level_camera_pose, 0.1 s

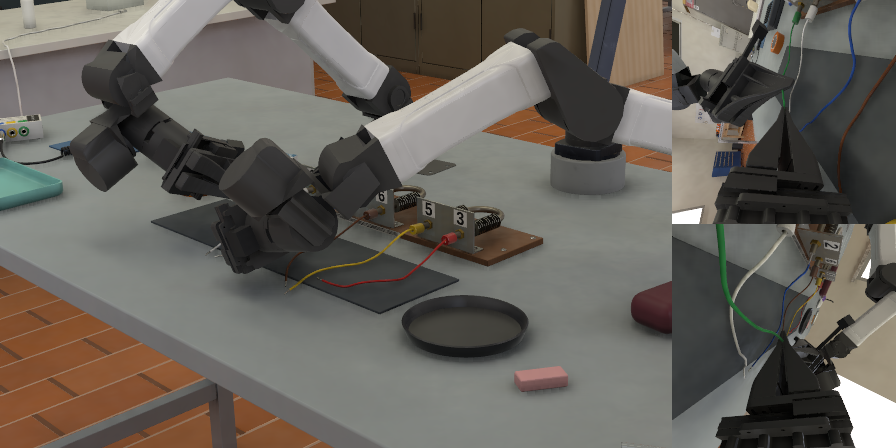R -109 430 1307, 74 44 -51, 56 -82 11, 0. L -102 423 1254, -51 29 81, 34 93 -12, 1. Camera 1293, -1 33 94, 100 4 0
R473608577574544449556418511000 L475606563449529581534593488001

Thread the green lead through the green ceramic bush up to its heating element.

L475606563449529581534593488000
